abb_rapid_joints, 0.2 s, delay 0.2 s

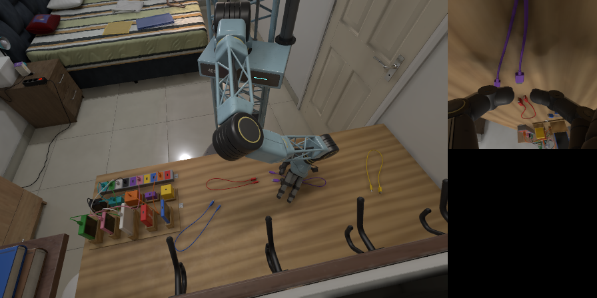R joints -14 98 54 111 77 -89 -59, 340 331 48, 19 -47 -86, 97 19 11, 22, tips 0 -24 158, 30 125 157, 0 21 160, -30 125 157. Torso joints 728. Camera 904 253 1016, -54 -21 -81, -31 95 -4
MoveAbsJ [-13.9,98.3,53.5,110.7,77.4,-89.1,-58.9], vmax, fine, tool0;
g_MoveTo 22.3;
Set_thumb [0.0,-24.1,158.2];
Set_index [30.3,125.0,156.6];
Set_middle [0.0,21.4,160.1];
Set_ring [-30.3,125.1,156.6];
Set_torso [728.1];

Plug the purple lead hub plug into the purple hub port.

MoveAbsJ [-14.5,101.2,51.2,107.4,74.7,-87.2,-59.4], vmax, fine, tool0;
g_MoveTo 22.4;
Set_thumb [0.0,-23.8,158.3];
Set_index [30.3,125.7,156.6];
Set_middle [0.0,21.3,160.2];
Set_ring [-30.3,125.3,156.1];
